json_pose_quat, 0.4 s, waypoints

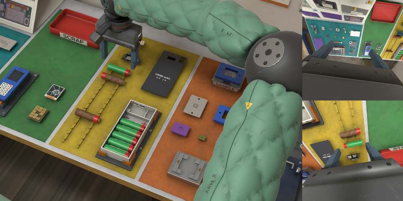R 745 236 56, -1 -1 -100, -12 99 0, 77. L 677 605 303, 0 0 -100, 0 -100 0, 110. Camera 6 -255 932, 57 30 -76, 51 -86 5
{"right": {"position": [0.745, 0.236, 0.056], "rotation": [0.003, 0.061, -0.998, 0.003], "gripper": 0.077}, "left": {"position": [0.677, 0.605, 0.303], "rotation": [0.000, 1.000, 0.000, -0.001], "gripper": 0.110}}

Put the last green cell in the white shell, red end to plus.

{"right": {"position": [0.745, 0.237, 0.029], "rotation": [-0.001, 0.065, -0.998, 0.000]}, "left": {"rotation": [0.001, 1.000, 0.000, -0.001]}}
